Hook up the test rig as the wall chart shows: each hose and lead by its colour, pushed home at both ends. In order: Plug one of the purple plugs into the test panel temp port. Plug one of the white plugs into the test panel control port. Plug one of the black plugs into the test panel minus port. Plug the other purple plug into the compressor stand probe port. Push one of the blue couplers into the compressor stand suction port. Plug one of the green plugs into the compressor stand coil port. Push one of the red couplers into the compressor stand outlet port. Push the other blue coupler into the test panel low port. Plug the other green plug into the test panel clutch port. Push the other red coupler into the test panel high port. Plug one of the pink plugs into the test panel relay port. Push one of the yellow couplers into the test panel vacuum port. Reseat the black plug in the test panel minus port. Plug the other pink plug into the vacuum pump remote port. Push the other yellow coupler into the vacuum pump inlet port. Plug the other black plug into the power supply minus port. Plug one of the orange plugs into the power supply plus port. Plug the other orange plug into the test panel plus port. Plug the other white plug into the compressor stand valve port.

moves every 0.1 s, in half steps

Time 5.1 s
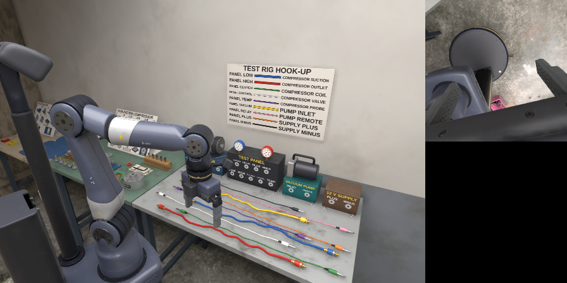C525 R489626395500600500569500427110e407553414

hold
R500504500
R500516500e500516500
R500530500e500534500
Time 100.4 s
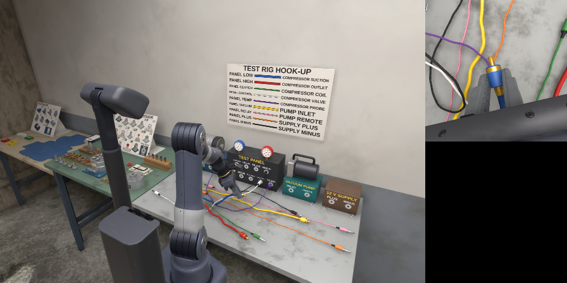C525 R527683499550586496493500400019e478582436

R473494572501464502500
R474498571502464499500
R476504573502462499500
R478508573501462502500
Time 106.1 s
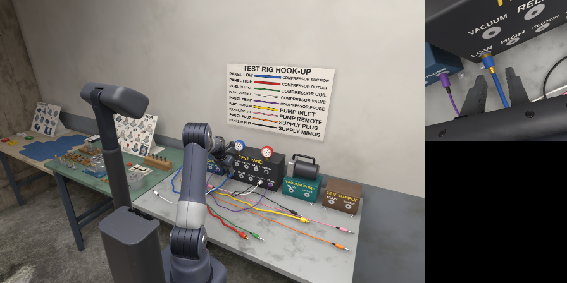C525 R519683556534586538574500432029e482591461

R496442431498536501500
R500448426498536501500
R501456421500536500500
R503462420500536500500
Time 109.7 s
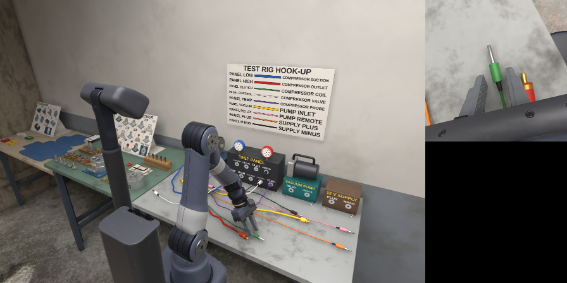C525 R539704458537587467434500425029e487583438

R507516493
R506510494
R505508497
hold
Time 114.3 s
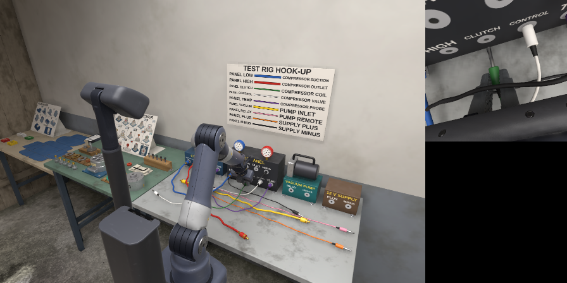C525 R541699543527587542585500447013e495593461

hold
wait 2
R502498499
R502498503
R504500507499498503500
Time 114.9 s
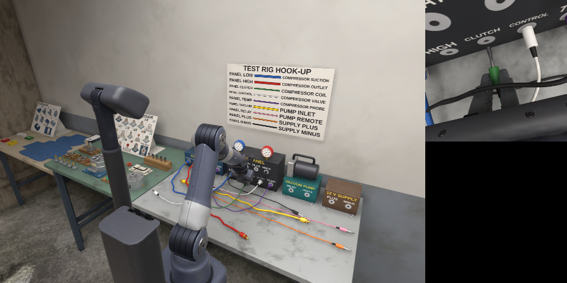C525 R541699544527587542585500447013e495593461

R504500507
R506498506500500500500
R507498507
R505498508
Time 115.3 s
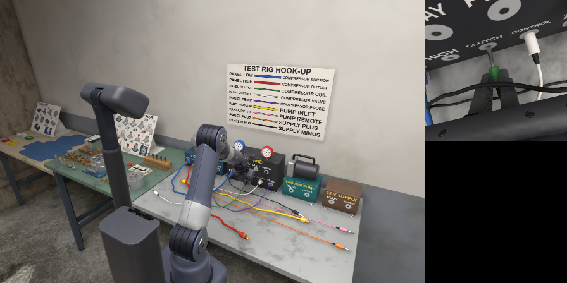C525 R543699546526587542585500447013e496594462

R504500507
R504498507
R507498507
R508498509
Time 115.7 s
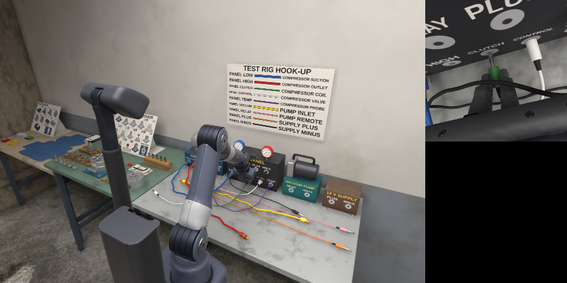C525 R544699547526587542585500447013e497595464

R505498508
R505498508
R506500510
R508500512
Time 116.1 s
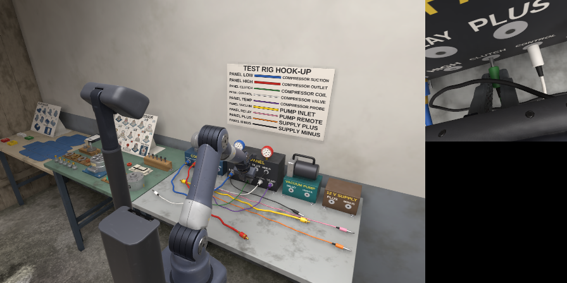C525 R545699549526587542585500447013e497596465

R508498509
R509498511
R510500515
R511500517
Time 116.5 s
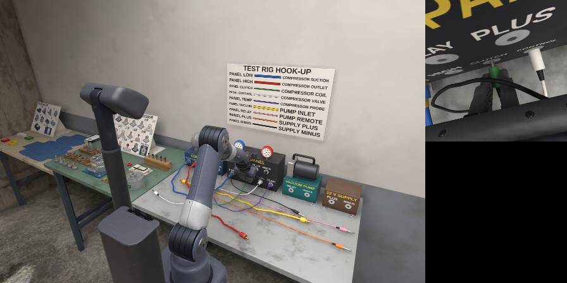C525 R546699550525588541585500447013e498597466

R511500517
R509500513
R508500512
R504500507
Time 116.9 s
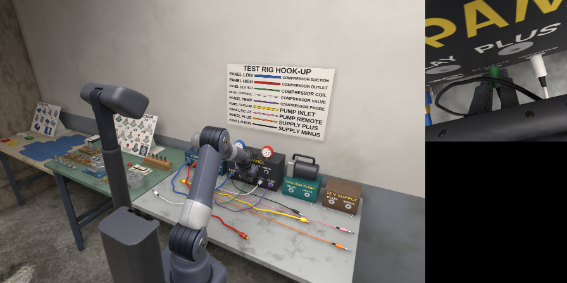C525 R547699552526587541585500447013e499598467

R501500502
R501500497
R500498496
hold
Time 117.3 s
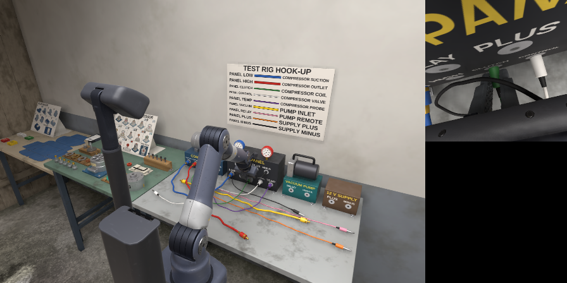C525 R547699552526587542585500447013e499597467

R498498497
hold
R498498497500500500516
hold
hold
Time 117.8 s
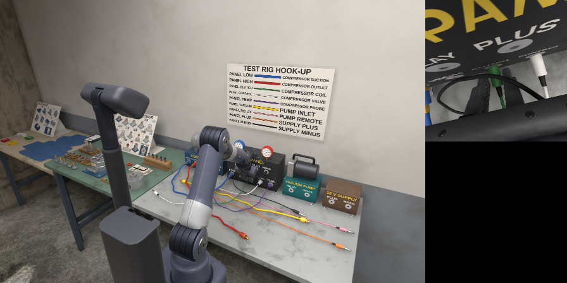C525 R547699552526587542585500447025e498597467

hold
R501498497
R496484491
R490462480500500500506
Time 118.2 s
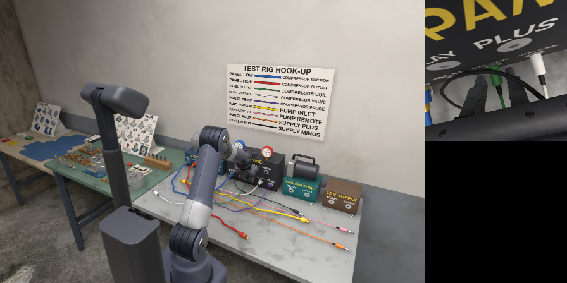C525 R546698551526587542585500447029e498597466

R485446469500510500500
R482442461500526500500
R479442456500534500500
R476446451500536500500
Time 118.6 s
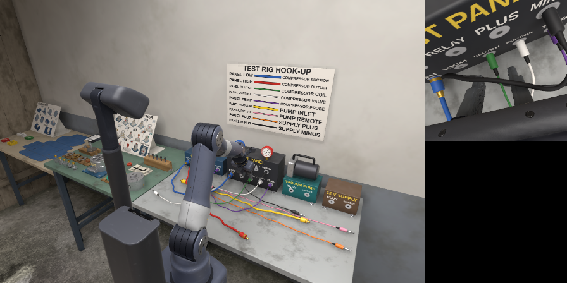C525 R542686544532587537576500435035e491590457

R477452446500536500500
R477458446500536500500
R477462441500538500500
R474464438500538500500
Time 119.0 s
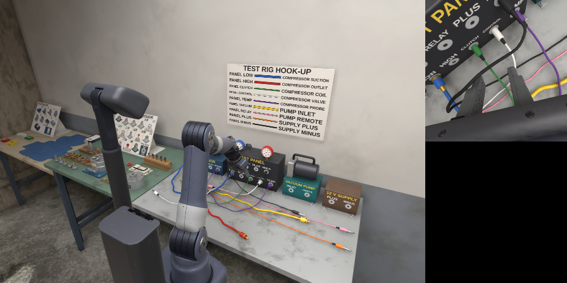C525 R537676532542587528555500417035e484585446

R475470435498536501500
R475474435498536501500
R476480432500538500500
R476484432500536500500
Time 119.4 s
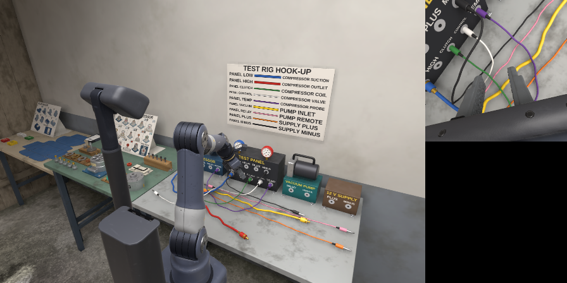C525 R531670518548587515530500405035e479582437

R476488430498536501500
R476492430498536501500
R478496429500536500500
R478500429500536500500
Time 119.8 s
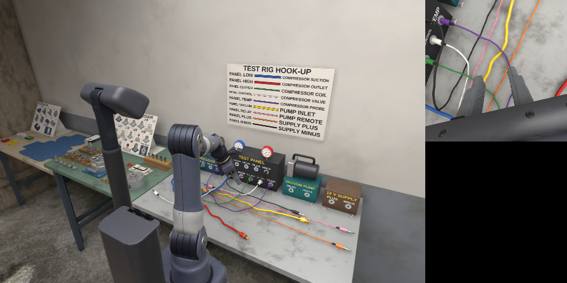C525 R526668503550587502504500400035e476581428

R479504430498536501500
R482510431498538501500
R483516430500538500500
R485520429500536500500
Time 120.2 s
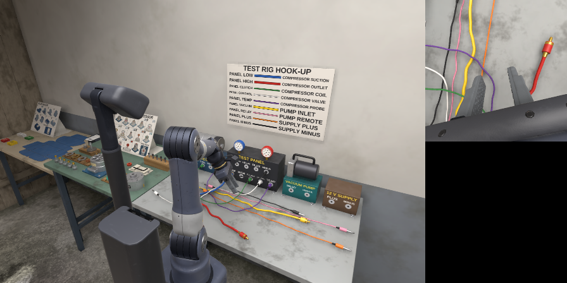C525 R522670490549587490479500402035e474580422

R487524432498536501500
R489530435498536501500
R494538439500536500500
R497544440500536500500
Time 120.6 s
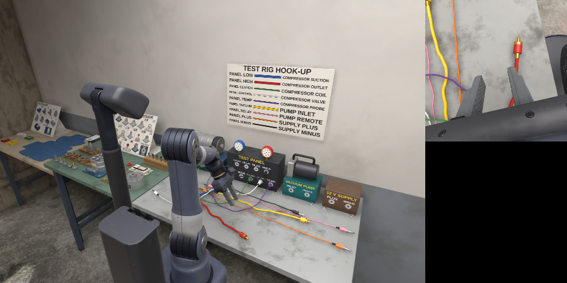C525 R519676476544587477454500411035e474580420

R501550450500536500500
R507556455500536500500
R509554466500530500500
R509542477500518500500
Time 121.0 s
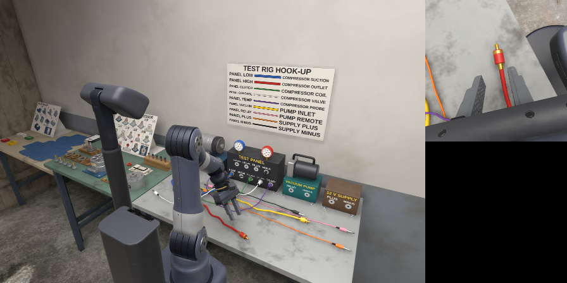C525 R520687465537586466432500427035e476580426

R507526488500508500500
hold
hold
hold
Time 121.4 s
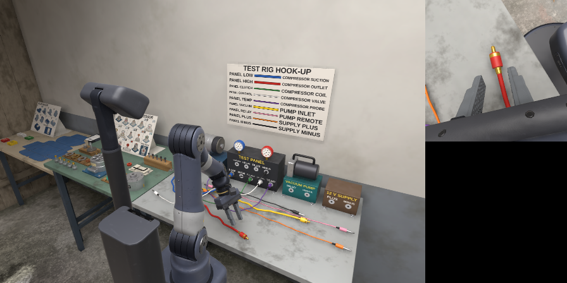C525 R521692463535586464428500431035e477581429

hold
R502500499
R503500501
hold
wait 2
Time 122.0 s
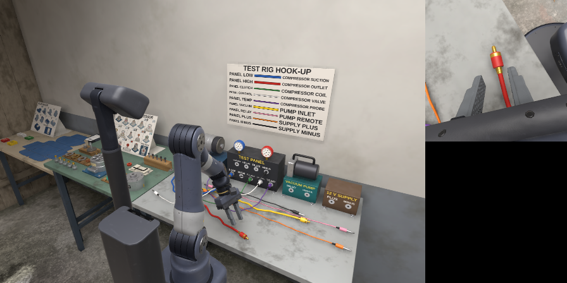C525 R521692463535586464428500431035e478581429

R506516491500502500500
R512534485
R515540483500502500500
R515536483500502500500
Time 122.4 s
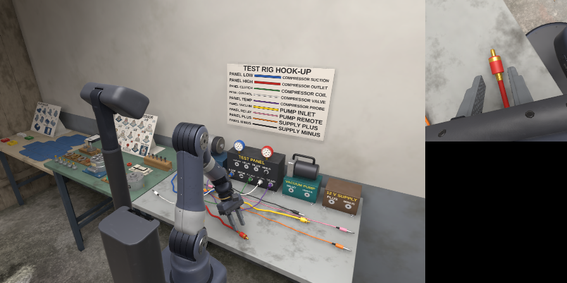C525 R524699460534586463427500432035e480581433

R514532484
R511528488
R508522490
R506516491
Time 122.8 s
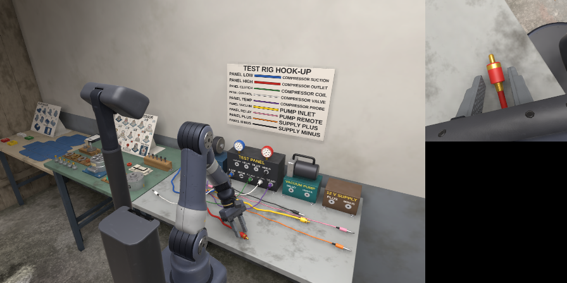C525 R526705458534586463426500432035e483583438

R506510494
R503506498
R502504499
R502502499
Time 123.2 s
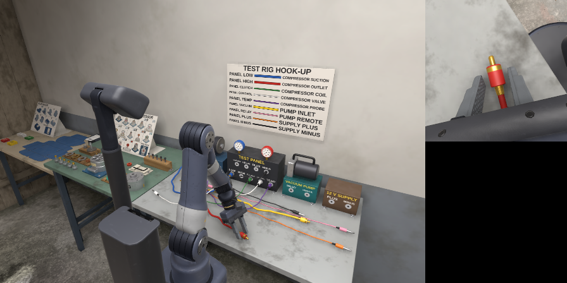C525 R526706457534586463426500432035e485583440

hold
hold
R499500498500500500465
hold
hold
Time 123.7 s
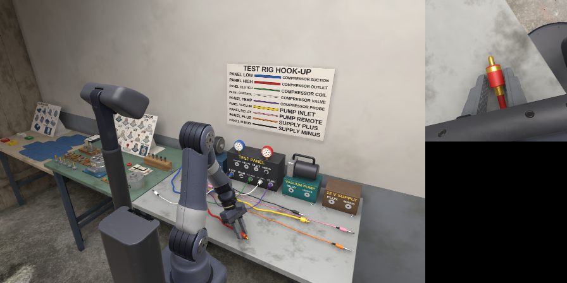C525 R526706457534586463426500432021e485583440

hold
hold
hold
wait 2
R501476502500498500500
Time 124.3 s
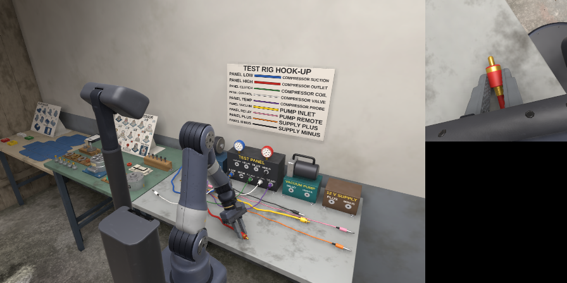C525 R526706457534586463426500432019e485583440

R500454504500494500500
R499438510500482500500
R497434518500470500500
R496434531500466500500
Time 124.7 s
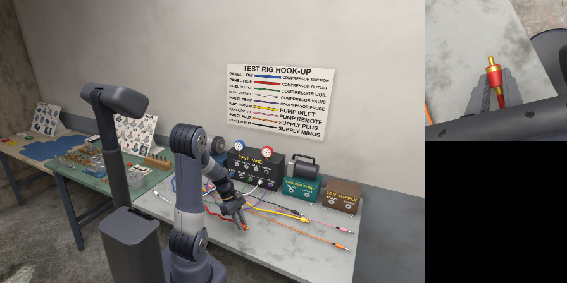C525 R526694460539587468436500423019e477580427

R497442543498464501500
R495452555498464501500
R495460563500464500500
R493472566500464500500
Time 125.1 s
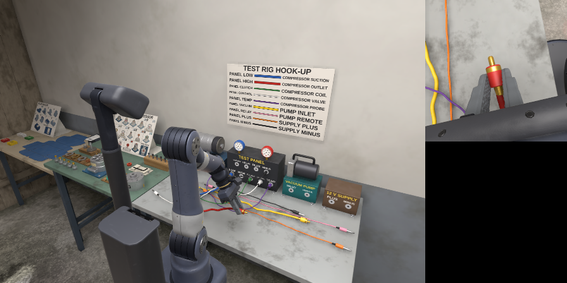C525 R525683471546586479459499409019e474580421

R493480571502464499500
R495488574502464499500
R497494573501464502500
R498498575501464502500
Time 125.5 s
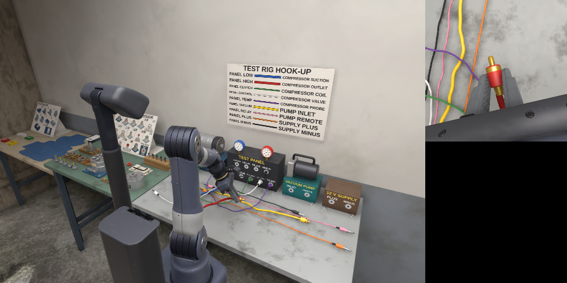C525 R524680487550586492485500401019e475580425

R497502573500464500500
R497506576500464500500
R497508573502464499500
R500512574502464499500
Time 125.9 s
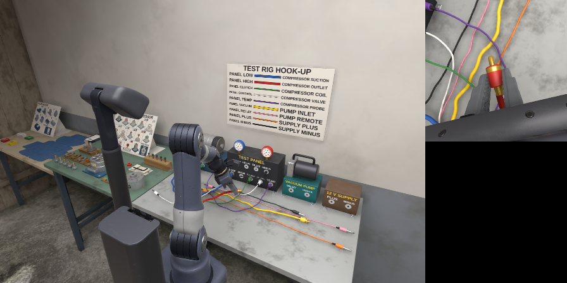C525 R523681503550586506512499401019e477581433

R501514571501464502500
R502516573501464502500
R503516572502464499500
R503518572502464499500
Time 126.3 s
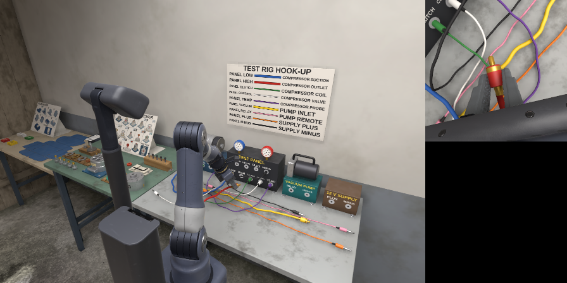C525 R524685519547586519538500408019e479583442

R504520569500464500500
R507524569500464500500
R510524567503464501500
R513524568503464501500
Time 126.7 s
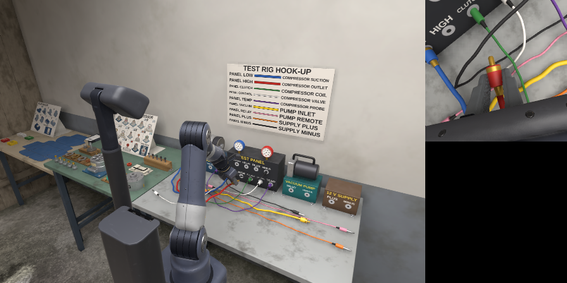C525 R525690535540587531562500421019e483587453

R514526567500464500500
R518528565500464500500
R520528561502466499500
R520522549502474499500
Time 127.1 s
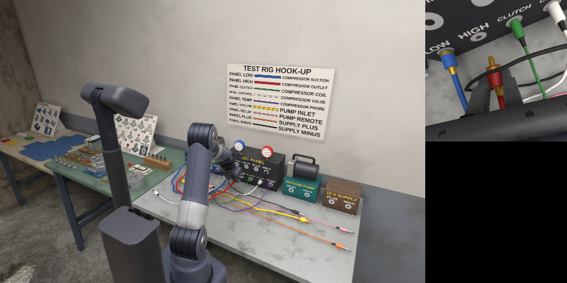C525 R529697549530586540580500440019e489593463

R517516534500482500500
R511508517
hold
R499498498
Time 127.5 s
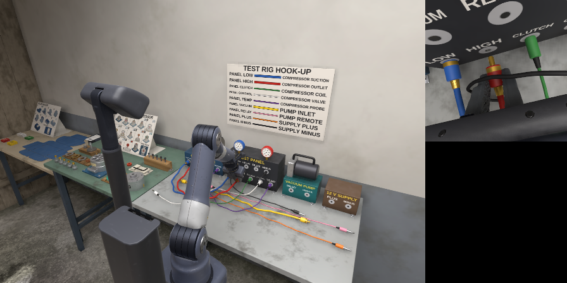C525 R531699554527587542585500447019e491596467

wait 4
R500498496
hold
hold
hold
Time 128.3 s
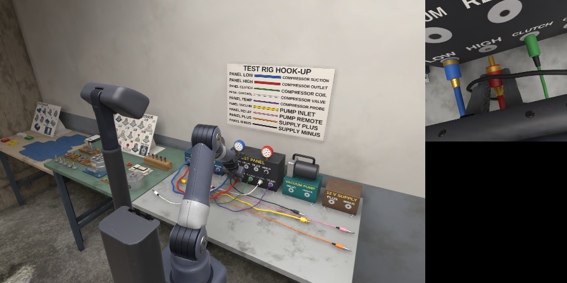C525 R531699554527587542585500447019e491595467

R500498500
R502498503
R504498507501498502500
R506498506
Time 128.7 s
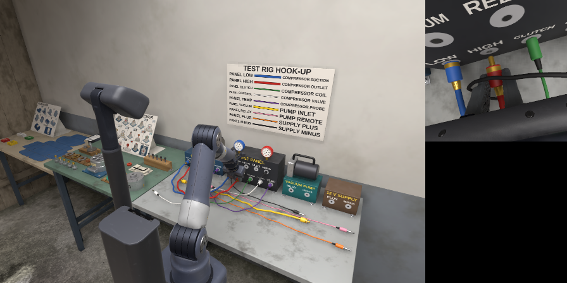C525 R531699555526587542585500447019e492596467

R506498506502498499500
R504498507
R505498508
R505498508
